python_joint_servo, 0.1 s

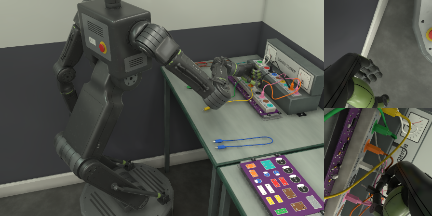R joints 35 38 -55 94 -25 -81 10, 567 -358 896, 23 -92 -33, 97 24 -1, 1, tips 18 35 106, 19 56 109, 6 45 63, -10 43 56, -22 42 51. L joints -34 11 -1 44 9 -29 37, -161 304 439, -69 -32 -65, -40 -58 71, 36, tips 15 -21 124, 21 -72 126, 4 -73 125, -12 -73 122, -27 -75 109. Torso joints 445. Base. Camera -649 -1121 1668, 52 65 -55, 77 -63 -1
right.servo_j([0.616, 0.658, -0.952, 1.644, -0.430, -1.410, 0.179])
right.gripper.move(0.001)
right.move_thumb(0.018, 0.035, 0.106)
right.move_index(0.019, 0.056, 0.109)
right.move_middle(0.006, 0.045, 0.063)
right.move_ring(-0.010, 0.043, 0.056)
right.move_little(-0.022, 0.042, 0.051)
left.servo_j([-0.585, 0.189, -0.023, 0.774, 0.164, -0.509, 0.653])
left.gripper.move(0.036)
left.move_thumb(0.015, -0.021, 0.124)
left.move_index(0.021, -0.072, 0.126)
left.move_middle(0.004, -0.073, 0.125)
left.move_ring(-0.012, -0.073, 0.122)
left.move_little(-0.027, -0.075, 0.109)
torso.move(0.445)
base.move(0.000, 0.000, 0.000)

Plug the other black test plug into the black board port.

right.servo_j([0.616, 0.633, -0.987, 1.598, -0.498, -1.414, 0.183])
right.gripper.move(0.000)
right.move_thumb(0.019, 0.046, 0.101)
right.move_index(0.021, 0.045, 0.102)
right.move_middle(0.006, 0.045, 0.062)
left.gripper.move(0.037)
left.move_thumb(0.015, -0.021, 0.125)
left.move_little(-0.027, -0.076, 0.110)
